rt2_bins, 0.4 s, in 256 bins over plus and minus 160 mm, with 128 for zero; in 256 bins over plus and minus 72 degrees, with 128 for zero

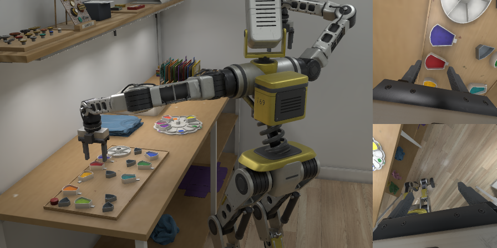R 340 -317 1154, 0 0 -100, 0 -100 0, 110. L 284 613 837, 0 0 -100, -70 -72 0, 65. Base. Camera -1305 1032 1588, 83 -43 -36, -47 -88 -2

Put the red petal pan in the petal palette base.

0 128 128 128 128 128 128 0 128 127 122 128 128 128 104 128 128 128
